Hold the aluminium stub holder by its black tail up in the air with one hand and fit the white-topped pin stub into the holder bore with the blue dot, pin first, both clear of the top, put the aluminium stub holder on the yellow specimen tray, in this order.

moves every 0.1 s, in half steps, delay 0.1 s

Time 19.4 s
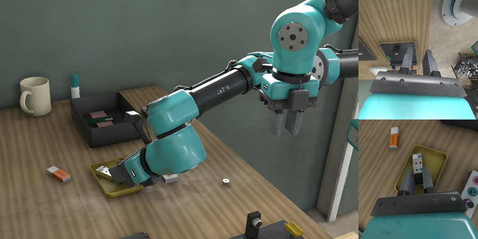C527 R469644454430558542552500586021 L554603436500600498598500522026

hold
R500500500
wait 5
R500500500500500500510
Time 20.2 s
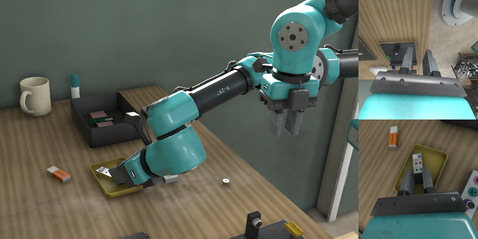C527 R469644454430558542552500586021 L554603436500600498598500522026

R500500500500500500509
hold
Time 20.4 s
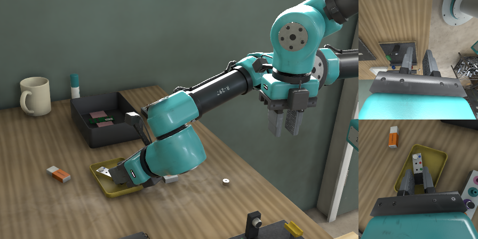C527 R469644454430558542552500586030 L554603436500600498598500522026

hold
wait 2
R500496500
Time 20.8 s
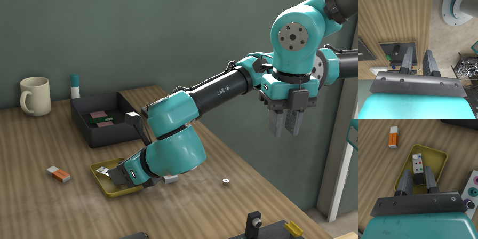C527 R469644454430558542552500586030 L554603436500600498598500522026

R500482500
R503464497
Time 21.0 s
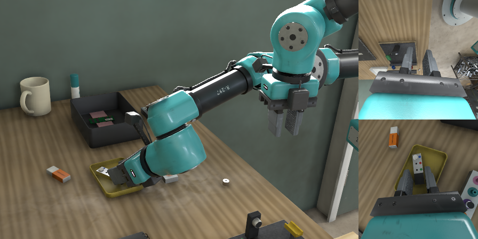C527 R469642454430558542552500586030 L554603436500600498598500522026

R514448490
R525440486
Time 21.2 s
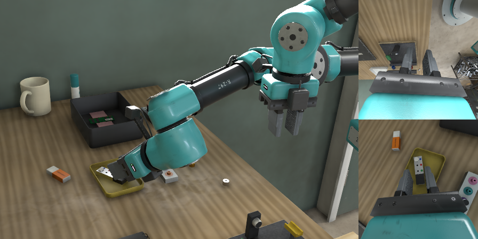C527 R470637453430557542552500586030 L554603436500600498598500522026

R533438480
R534446478
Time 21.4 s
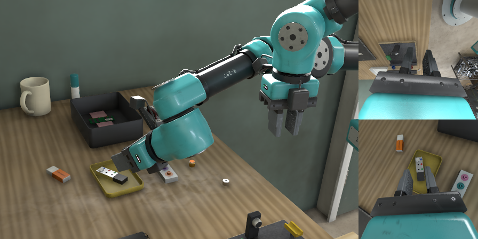C527 R474630451430557542551500586030 L554603436500600498598500522026

R525466484
R514484492
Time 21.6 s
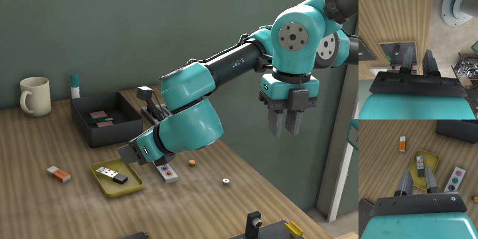C527 R477626449430557542552500586030 L554603436500600498598500522026

R505494498
hold
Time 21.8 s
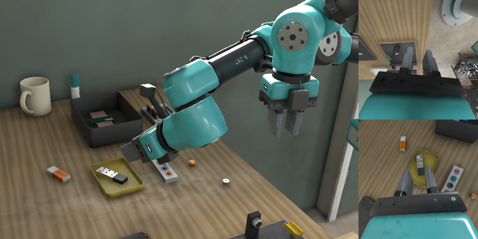C527 R478625449430557542552500586030 L554603436500600498598500522026

hold
hold
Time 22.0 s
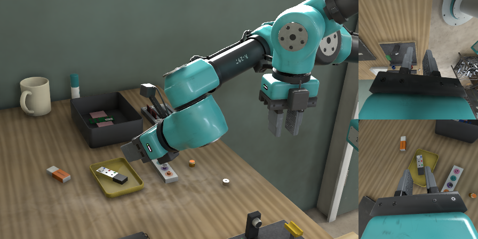C527 R478625449430557542552500586030 L554603436500600498598500522026

hold
hold
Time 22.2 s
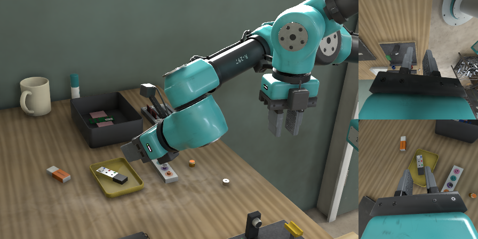C527 R478625449430558542552500586030 L554603436500600498598500522026

hold
hold
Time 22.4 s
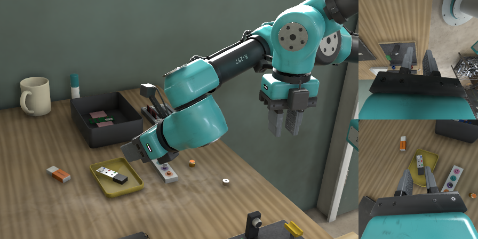C527 R478625449430558542552500586030 L554603436500600498598500522026

hold
hold
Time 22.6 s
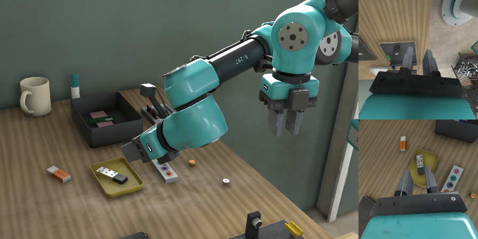C527 R478625449430558542552500586030 L554603436500600498598500522026

done
